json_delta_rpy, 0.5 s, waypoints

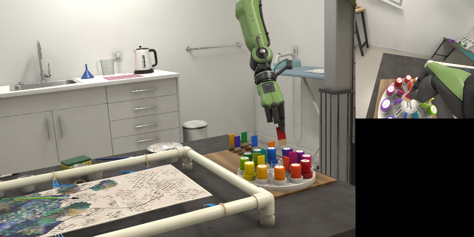R 292 -523 159, 1 18 -98, 94 -34 -6, 0, tips 15 38 125, 16 52 126, 7 44 65, -10 41 58. Base. Camera 1370 -1036 450, -96 18 -21, 20 98 -7

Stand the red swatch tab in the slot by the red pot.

{"arm": {"position": {"x": 39.5, "y": 8.0, "z": -17.6}, "rotation": {"roll": -7.5, "pitch": -7.4, "yaw": -18.6}, "thumb": {"thumb_x": 1.2, "thumb_y": 8.5, "thumb_z": -2.3}, "index": {"index_x": 1.0, "index_y": -7.6, "index_z": -2.3}, "middle": {"middle_x": 0.0, "middle_y": 1.0, "middle_z": 0.0}, "ring": {"ring_x": 0.0, "ring_y": 1.0, "ring_z": 0.0}}}
